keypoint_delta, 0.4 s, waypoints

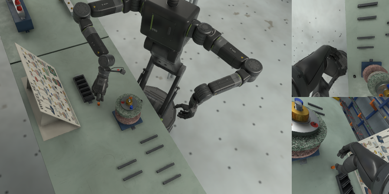R -101 1328 889, 0 100 0, -29 0 -96, 26, tips 15 26 124, 24 67 126, 6 68 125, -10 40 66, -21 39 60. L 315 1246 769, -68 66 32, -56 -75 34, 40, tips 15 -19 124, 21 -74 125, 4 -75 125, -12 -75 122, -28 -77 109. Base. Camera 2294, 9 82 56, 99 -11 0

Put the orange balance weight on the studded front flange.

R473558516498499496501499504t500500501i500501500m500500501r500500500l500500500 L500500500502504498497497501t500500500i500501500m500500500r500500500l500500500 B500500500
